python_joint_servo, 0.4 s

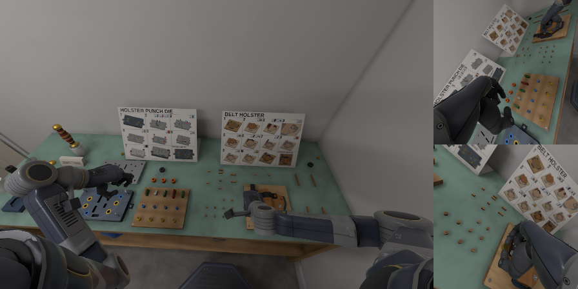R joints 51 53 -131 107 0 -67 92, 381 -107 69, 0 0 -100, 100 4 0, 5, tips 18 32 106, 18 60 109, 6 45 62, -10 43 56, -22 41 51. L joints 63 19 -16 109 48 -115 -60, 359 356 233, 0 0 -100, -78 63 0, 10, tips 17 -29 107, 18 -65 108, 6 -44 74, -10 -40 66, -22 -39 59. Torso joints 729. Base. Head 3 48. Camera 112 4 769, 67 3 -74, 5 -100 0
right.servo_j([0.897, 0.926, -2.286, 1.865, 0.000, -1.166, 1.600])
right.gripper.move(0.005)
right.move_thumb(0.018, 0.032, 0.106)
right.move_index(0.018, 0.060, 0.109)
right.move_middle(0.006, 0.045, 0.062)
right.move_ring(-0.010, 0.043, 0.056)
right.move_little(-0.022, 0.041, 0.051)
left.servo_j([1.098, 0.339, -0.282, 1.910, 0.838, -2.008, -1.048])
left.gripper.move(0.010)
left.move_thumb(0.017, -0.029, 0.107)
left.move_index(0.018, -0.065, 0.108)
left.move_middle(0.006, -0.044, 0.074)
left.move_ring(-0.010, -0.040, 0.066)
left.move_little(-0.022, -0.039, 0.059)
torso.move(0.729)
base.move(0.000, 0.000, 0.000)
head.move(0.052, 0.838)

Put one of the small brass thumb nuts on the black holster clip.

right.servo_j([1.007, 1.031, -2.357, 1.785, 0.007, -0.908, 1.561])
right.gripper.move(0.000)
right.move_thumb(0.018, 0.038, 0.104)
right.move_index(0.019, 0.053, 0.105)
right.move_little(-0.021, 0.041, 0.052)
left.servo_j([1.098, 0.339, -0.283, 1.909, 0.837, -2.008, -1.049])
left.gripper.move(0.011)
left.move_ring(-0.010, -0.040, 0.065)
left.move_little(-0.021, -0.039, 0.059)
head.move(0.054, 0.838)
